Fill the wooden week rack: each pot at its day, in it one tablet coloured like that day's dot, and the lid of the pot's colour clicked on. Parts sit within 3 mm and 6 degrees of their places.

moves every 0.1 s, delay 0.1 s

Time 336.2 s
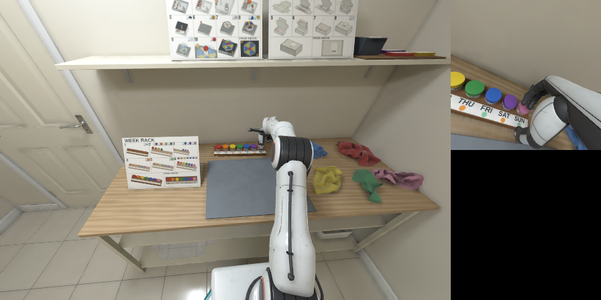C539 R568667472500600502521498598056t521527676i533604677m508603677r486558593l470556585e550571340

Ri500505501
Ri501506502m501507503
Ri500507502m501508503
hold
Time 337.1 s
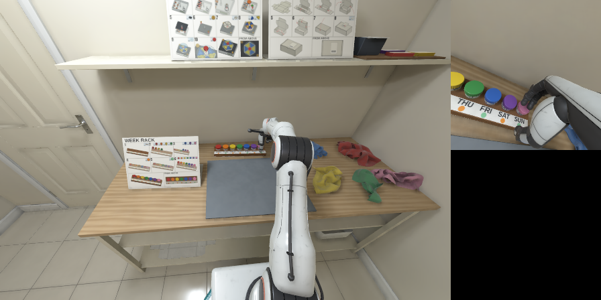C539 R568667472500600503521497598053t521529676i534603678m509603678r486558593l470556585e550570340

R507480502498499499500t501509498i500496499m500496498r500500499l500500498
R516493504499499497500t501518496i499492498m500492497r500500496l501500496
R525506509499498495500t500501500i500499500m500499500r500500501l501500500
R528514511499497495500t500504500i500497500m500497500r500500499l501500499
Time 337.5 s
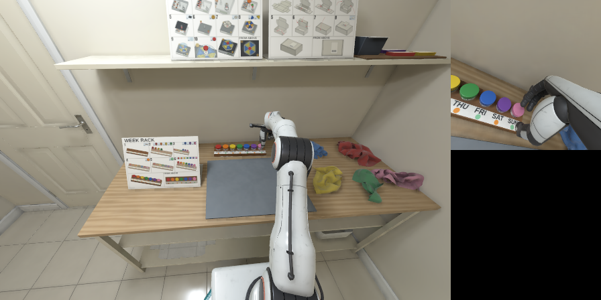C539 R571661474503600500519500598035t522541675i533597677m509597676r486558592l470556583e551572340

R526516509499497496500t499490502i500504501m500504502r500500503l500500502
R519518506500498497500i500503501
R510520503501499497500
R504523501
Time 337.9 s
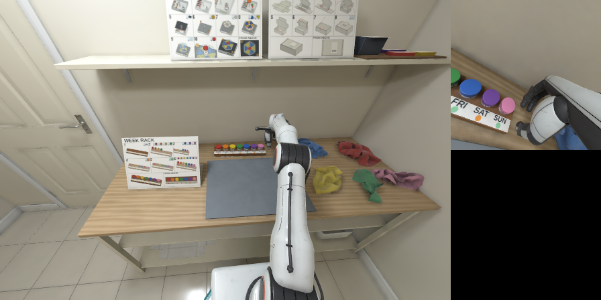C539 R582668477508600498515501599041t521536676i533598678m509598678r486557593l470555584e555582345

R501524499
R500518499
R500511499
R500503499500500500500
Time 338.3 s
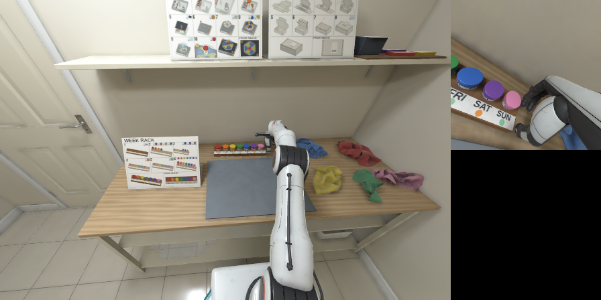C539 R584678478510599498515500599044t521534676i533599678m509599678r486557594l470555585e556585347

R500500499
hold
hold
R497498499
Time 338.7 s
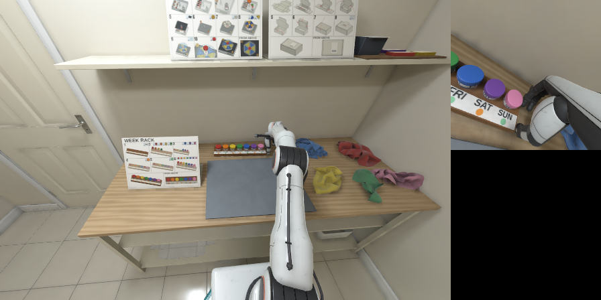C539 R584679478510599498515500599044t521534676i533599678m509599678r486557594l470555585e556586347

R494498499
R493498499
R494499499
R495499499
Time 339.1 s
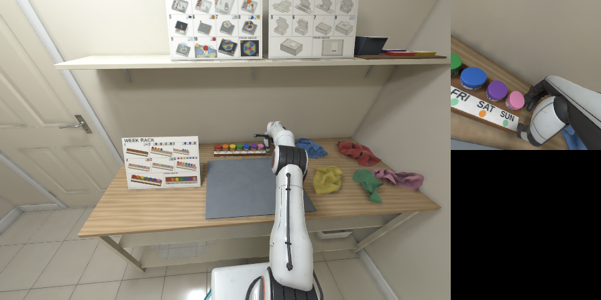C539 R582679478510599498515500599044t520534676i533599678m509599678r486557594l470555585e555585347

R494499499t502499501
R490499498t503499501
R485500498500500501500
R478500498500500502500t505499500
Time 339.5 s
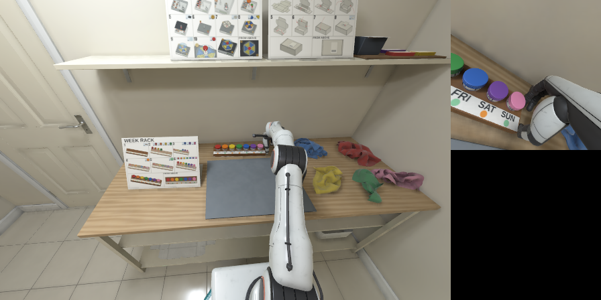C539 R580679478510599498515500599043t518535677i533600678m509599678r486557594l470555585e554585347

R472500497500500502500
R467500496501500502500t507498500i502499499
R465500496501499503500t508497501
R465500496500499504500t508497501
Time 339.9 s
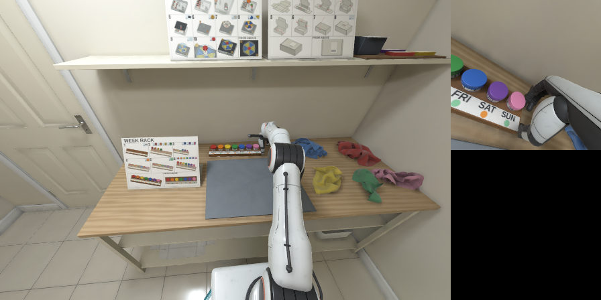C539 R570679477508600499515499599043t518535676i533600678m509599678r486557594l470555585e551582346

R466500496500500504500t508497501i502498500
R465500496500500504500
R465500496501500504500t508498501
R466500496501499504500t507498501
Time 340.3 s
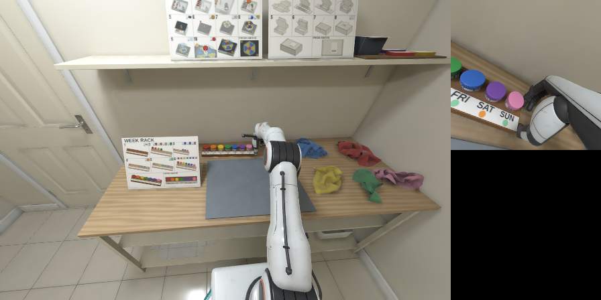C539 R558679476503600499515500599044t521534677i534599678m509599678r486557594l470555585e547579345

R465500496500499504500
R466500496500500504500i501499500
R465499496501500505500
R466499496501500505500t506499500
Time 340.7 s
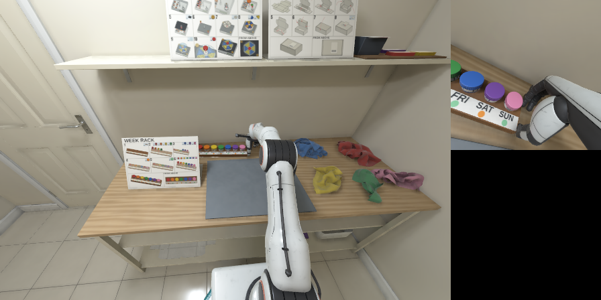C539 R546679475497600500515500599045t522533677i534599678m509599678r486557594l470555585e543577344

R466499496501500505500
R467499496501499504500
R466498496501499505500
R466498496500500505500
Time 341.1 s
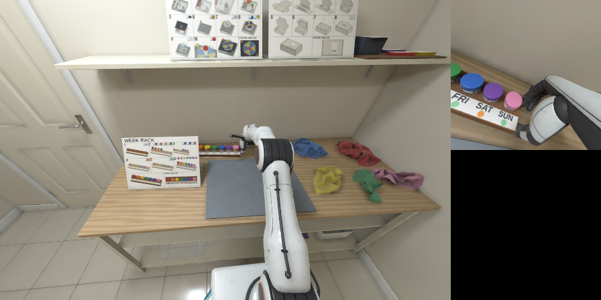C539 R533679474491600502515500599045t522533677i534599678m509599678r486557594l470555585e539575343

R467498496500500505500
R467498497501499505500t504500499
R467497497501499505500
R467497496501499505500t503500500i500500501
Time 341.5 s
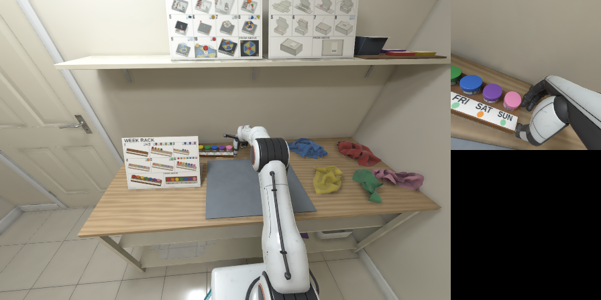C539 R521679473485599502515500599044t523533676i534599678m509599678r486557594l470555585e536574342

R467497496501499505500
R467498496501500504500t500501500i500498500m500499500r500500499
R466498496500500504500t499506499i500496499m500497499r500500496l501500497
R466498496500499505500l501501496
